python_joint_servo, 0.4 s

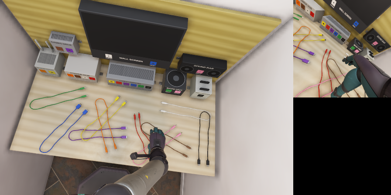R joints 23 28 -19 124 -85 -31 56, 426 -197 154, 0 0 -100, 100 0 0, 96, tips 15 -12 123, 21 106 124, 4 106 125, -13 107 122, -28 104 102. Torso joints 699. Base. Camera 314 -78 1158, 33 -6 -94, 12 -99 11
arm.servo_j([0.404, 0.491, -0.338, 2.162, -1.489, -0.537, 0.969])
arm.gripper.move(0.096)
arm.move_thumb(0.015, -0.012, 0.123)
arm.move_index(0.021, 0.106, 0.124)
arm.move_middle(0.004, 0.106, 0.125)
arm.move_ring(-0.013, 0.107, 0.122)
arm.move_little(-0.028, 0.104, 0.102)
torso.move(0.699)
base.move(0.000, 0.000, 0.000)

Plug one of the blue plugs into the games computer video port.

arm.servo_j([0.407, 0.501, -0.334, 2.162, -1.470, -0.537, 0.950])
torso.move(0.657)
